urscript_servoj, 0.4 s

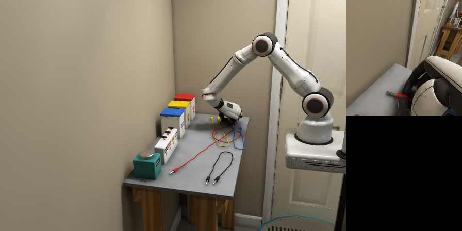R joints 17 40 100 -66 84 161, 489 -330 852, 11 -47 -88, -97 -23 0, 1, tips 25 50 155, 26 80 157, 9 65 89, -14 61 79, -31 59 72. Torso joints 525. Base. Camera 282 1539 1624, 27 -89 -36, -96 -27 -4
servoj([0.2970, 0.6966, 1.7474, -1.1602, 1.4708, 2.8058])
rq_move(254)
set_thumb([0.025, 0.050, 0.155])
set_index([0.026, 0.080, 0.157])
set_middle([0.009, 0.065, 0.089])
set_ring([-0.014, 0.061, 0.079])
set_little([-0.031, 0.059, 0.072])
set_torso([0.525])
set_base([0.000, 0.000, 0.0000])

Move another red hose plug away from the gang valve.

rq_move(232)
set_thumb([0.025, 0.042, 0.155])
set_index([0.025, 0.090, 0.157])
set_middle([0.009, 0.063, 0.096])
set_ring([-0.014, 0.058, 0.083])
set_little([-0.031, 0.057, 0.075])
set_base([0.000, 0.000, 0.0002])
